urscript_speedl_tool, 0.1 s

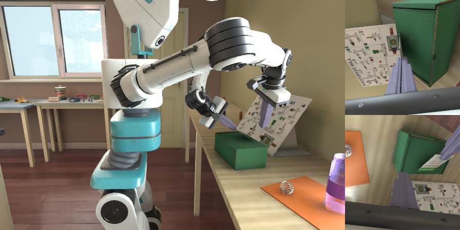R 344 211 743, 11 91 40, -25 -36 90, 0. L 269 261 877, 71 55 44, -56 82 -13, 0. Base. Camera 420, 0 23 97, 100 0 0

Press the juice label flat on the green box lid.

speedl(in_tool([-0.057, 0.125, 0.141, 0.06, 0.45, 0.09]), a=5) # right
rq_move(255) # right
speedl(in_tool([0.005, 0.076, 0.012, 0.00, 0.00, 0.00]), a=5) # left
rq_move(254) # left
set_base([0.000, 0.000, 0.00])
